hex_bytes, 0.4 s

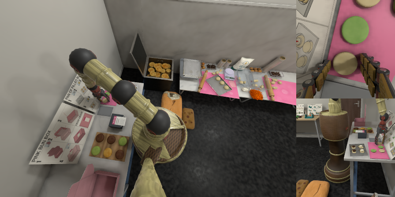R -446 1005 469, 1 100 0, 98 -1 18, 68. Base. Camera 1031, 1 90 44, 100 -1 0

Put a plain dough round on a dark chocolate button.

7FA7FC800800800800C3A800800800
